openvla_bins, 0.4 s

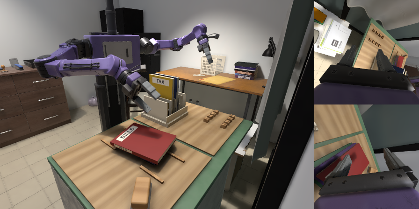R -22 -6 629, 71 69 -13, 34 -50 -80, 94. L 327 -279 1030, 25 95 -20, -40 -8 -91, 60. Base. Camera 433, 0 -92 -40

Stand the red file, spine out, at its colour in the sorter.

104 164 120 70 92 91 254 128 128 128 128 128 128 163 128 128 128
